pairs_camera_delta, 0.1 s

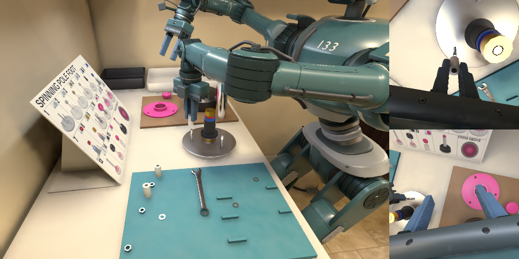R -96 -272 859, -42 88 20, -56 -43 71, 71. L -12 -44 774, -1 86 51, 75 35 -57, 16. Base. Camera 477, 0 -86 -52

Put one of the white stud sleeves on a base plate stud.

R: position x=+0 y=+0 z=+0 | L: position x=+2 y=+14 z=+10 rotation rx=+0.0 ry=+0.0 rz=+0.1 grip=-16
